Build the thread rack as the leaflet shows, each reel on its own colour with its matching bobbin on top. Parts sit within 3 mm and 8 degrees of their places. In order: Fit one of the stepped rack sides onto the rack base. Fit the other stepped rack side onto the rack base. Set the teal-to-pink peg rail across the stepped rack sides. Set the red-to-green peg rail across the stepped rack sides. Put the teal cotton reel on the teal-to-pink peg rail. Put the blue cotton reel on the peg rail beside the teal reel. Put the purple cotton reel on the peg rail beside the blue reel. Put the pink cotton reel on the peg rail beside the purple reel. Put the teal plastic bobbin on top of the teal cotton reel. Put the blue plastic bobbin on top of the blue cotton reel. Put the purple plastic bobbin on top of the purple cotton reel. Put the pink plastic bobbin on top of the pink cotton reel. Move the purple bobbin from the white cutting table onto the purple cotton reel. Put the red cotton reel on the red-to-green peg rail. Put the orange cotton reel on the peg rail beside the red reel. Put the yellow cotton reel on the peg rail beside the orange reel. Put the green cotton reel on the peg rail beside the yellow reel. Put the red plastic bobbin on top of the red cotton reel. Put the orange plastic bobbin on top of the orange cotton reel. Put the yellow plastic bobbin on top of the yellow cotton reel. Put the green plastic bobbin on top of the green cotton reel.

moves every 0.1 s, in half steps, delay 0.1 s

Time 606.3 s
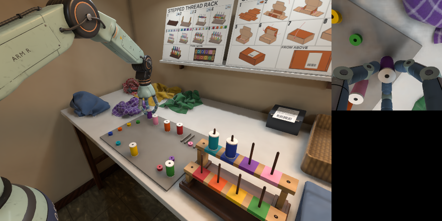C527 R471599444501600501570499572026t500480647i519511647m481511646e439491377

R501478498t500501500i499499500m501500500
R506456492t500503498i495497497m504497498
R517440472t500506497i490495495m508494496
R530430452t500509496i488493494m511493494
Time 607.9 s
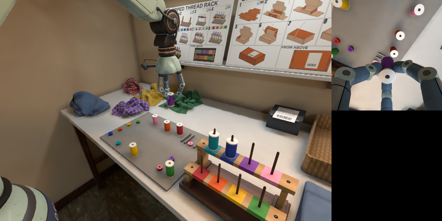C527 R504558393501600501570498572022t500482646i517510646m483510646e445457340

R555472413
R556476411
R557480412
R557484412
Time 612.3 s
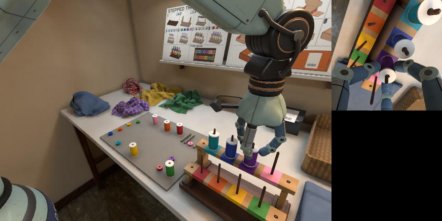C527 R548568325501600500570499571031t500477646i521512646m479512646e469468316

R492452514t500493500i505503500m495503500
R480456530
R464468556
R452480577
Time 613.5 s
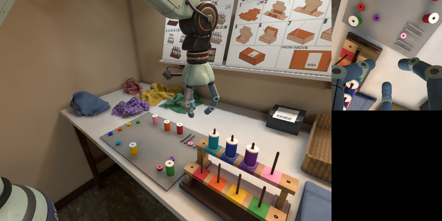C527 R518562370501600499570500571043t500470646i526515646m474515646e451458334

R446526585
R445530587
R447532584
R446534581502498501500
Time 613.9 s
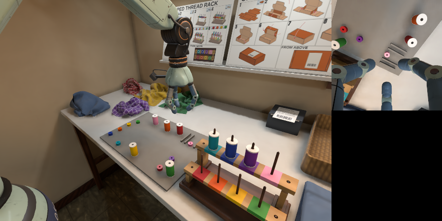C527 R506568388501600499570500571043t500470646i526515646m474515646e448460342

R445536583
R447538584
R448540582
R448542582
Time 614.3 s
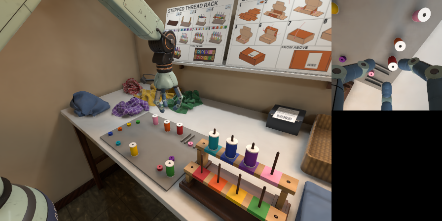C527 R494577406501600500570500572043t500470646i526515646m474515646e446466352

R449542580
R449542578
R455540572
R463538558
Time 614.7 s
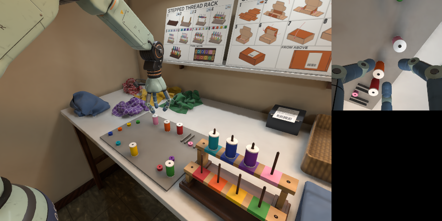C527 R483586423501600500570500572043t500470646i526515646m474515646e443474363

R477536536
R488532517
R498518504
hold
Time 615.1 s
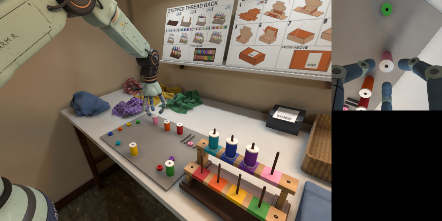C527 R480592428500600500570500572043t500470646i526515646m474515646e443479367

R501500498
hold
hold
hold
R500516500t500504500i496498500m503498500
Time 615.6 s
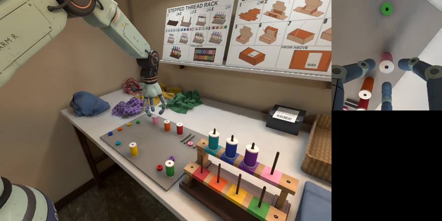C527 R480592427500600500570499572043t500470646i526515646m474515646e443479367

R502532501
R502534501t500504500i496498500m504498500
R501526498t500504500i496498500m504498500
Rt500504500i496498500
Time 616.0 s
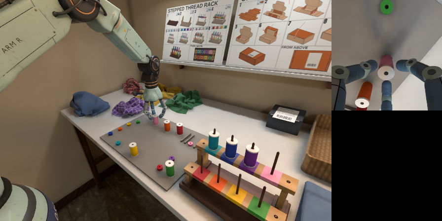C527 R480598427500600500570499572034t500475646i521513646m478513646e444483369

R500504500t500504500i496498500m503498500
Rt500504500i496497500m503498500
R500498500t500504500i496497500m503498500
R502480496t500504500i496497500m504498500
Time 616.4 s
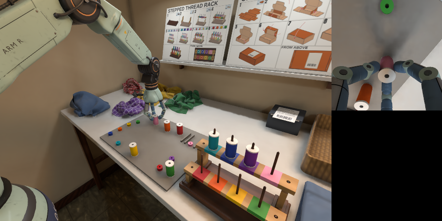C527 R480599427500600500570499572026t500480646i517510647m481511646e444483369

R507460490t500499500i500499500m501499500
R520444470t500503499i496497498m504498499
R535438448t500506497i491495495m508496496
R546438433t500510496i488494494m511494495
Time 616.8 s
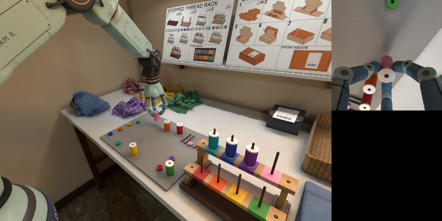C527 R485588421501600501570499572023t500480647i516509646m482510647e444475363

R552438425m510494495
R552440423i490494495
R552442423t500508497
R553446421498500499500
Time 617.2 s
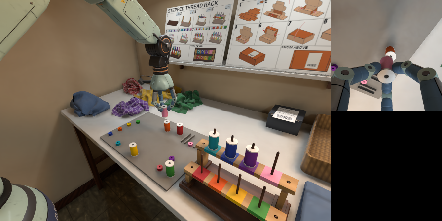C527 R495576407501600501570499572022t500481646i516509646m482510646e446467354

R553446421
R555448417
R555452417
R558456416
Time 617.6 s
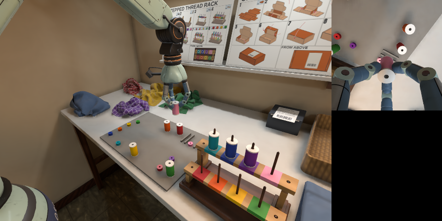C527 R508564387501600501569499572022t500481646i516509646m482510646e448459341

R558458414
R558462414
R559466413
R559472413
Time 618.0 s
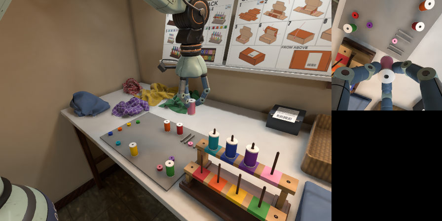C527 R521555369501600500570499572022t500481646i516509646m482510646e451457332

R563476410
R560482411
R560486411
R561490409
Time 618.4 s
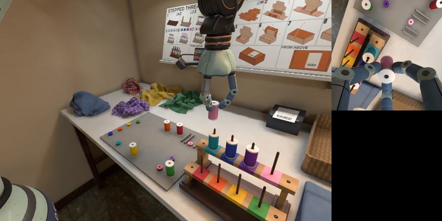C527 R534551349501600500570499572022t500481646i516509646m482510646e456458325

R561494409
R563496408
R563496408
R558498414
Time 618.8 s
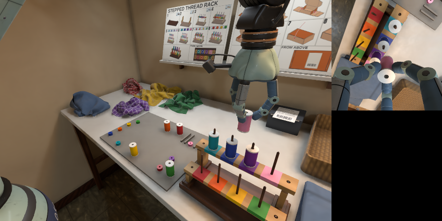C527 R548550329501600500570500572022t500481646i516509646m482510646e465464317

R551502422
R535508448
R520514470i491495496m509493495
R509510489
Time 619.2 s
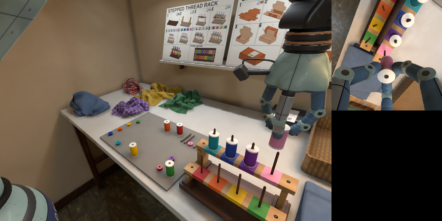C527 R556551317501600500570500572022t500481646i516509646m482510646e471469312

hold
Rt500507497i493495497m508494496
Rt500505498i495496498m506496497
R500500500
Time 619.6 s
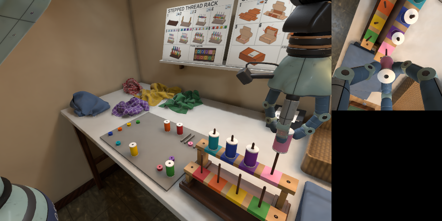C527 R556552317501600499570500572022t500481646i516509646m482510646e471470312

R498504499498500499500i494496497
R497508501497500501500m506495497
R499512502
R500516500
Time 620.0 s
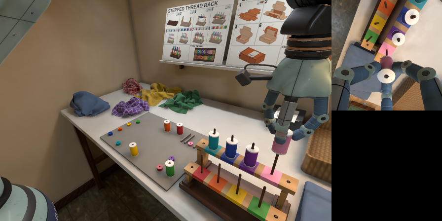C527 R556553317501600498570501572023t500481646i516509646m482510646e472470312

R500526500
R500536500
R500544500
R500548500
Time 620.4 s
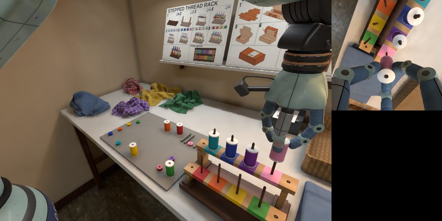C527 R556560317501600498570501572023t500481646i516509646m482510646e473472312

R500544500
R499540497
R499528497
R500520500
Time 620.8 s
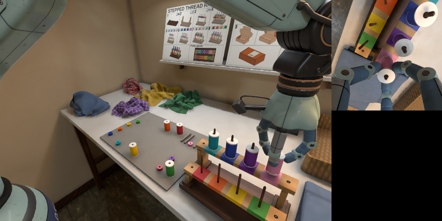C527 R556569317501600498570501572023t500481646i516509646m482510646e475475313

hold
R500504500
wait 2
Rt500505498i496497498m505497498
R500500500500502500500t500502499i499499499m502499499
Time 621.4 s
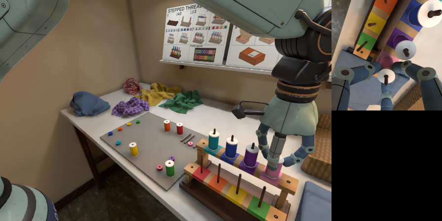C527 R556570317501600498570501572023t500481646i516509646m482510646e476475313

R501498498t500499500i501501500m499501500
R503492499t500497500i503502500m497501500
R503474499t500495500i504502500m496502500
R497456501t500493500i507504500m494503500
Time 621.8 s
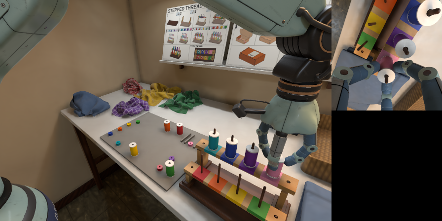C527 R557568316501600498570501571029t500478647i518511646m480511646e475475312

R482448511i505503500m497502500
R465454524t500497500
R440466541
R419478553
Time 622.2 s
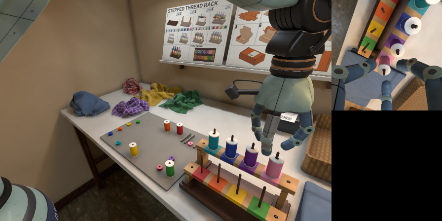C527 R549558321501600498570500571038t500472647i523514646m476513646e468466315

R409488560
R409496560
R408502562
R409504560
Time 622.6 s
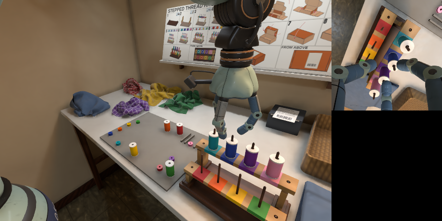C527 R529557334501600498570500571038t500472647i523514646m476513646e454454319

R407510561
R409514560
R411518561
R412522559
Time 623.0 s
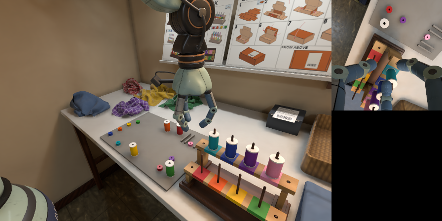C527 R509560347501600498570500571038t500472647i523514646m476513646e442448323

R413528557502498501500
R410532558
R413534557
R413540557
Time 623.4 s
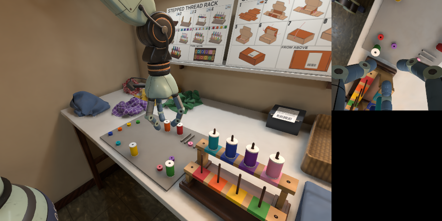C527 R490567360502600499570500572038t500472647i523514646m476513646e435446327

R418544555
R419546553
R419548553
R419552553
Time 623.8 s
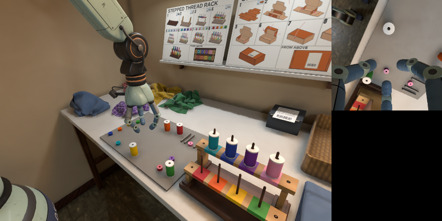C527 R472577371501600499570500572038t500472647i523514646m476513646e432447334

R420552552
R422554552504500502500
R422554552
R422554551
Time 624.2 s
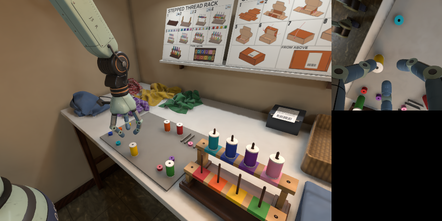C527 R457587381501600500570499572038t500472647i523514646m476513646e431450342

R428552547
R441546539
R463542525
R483536512
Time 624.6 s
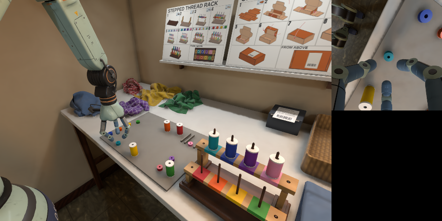C527 R441599391501600500570499572038t500472647i523514646m476513646e428458356

R495522502
hold
hold
hold
